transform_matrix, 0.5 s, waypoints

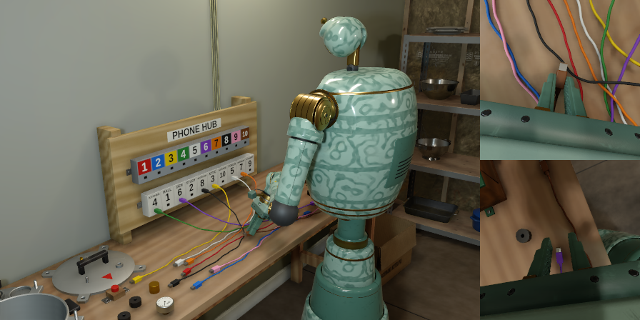R 265 -246 119, -9 -45 -89, -99 16 1, 26. L 305 203 35, 25 44 -86, 87 -50 0, 14. Base. Camera -653 1362 818, 62 -72 -32, -76 -65 -2
right matrix: -0.137 -0.987 -0.087 0.265 -0.876 0.162 -0.454 -0.246 0.463 0.014 -0.886 0.119; gripper: 0.026
left matrix: 0.432 0.865 0.255 0.305 0.747 -0.501 0.437 0.203 0.506 0.001 -0.863 0.035; gripper: 0.014
base: 0.000 0.000 0.000

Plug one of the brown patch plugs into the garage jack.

right matrix: -0.137 -0.987 -0.087 0.265 -0.876 0.161 -0.454 -0.246 0.462 0.014 -0.887 0.119
left matrix: 0.763 0.455 0.459 0.365 0.391 -0.891 0.233 0.177 0.514 0.002 -0.858 0.211; gripper: 0.000
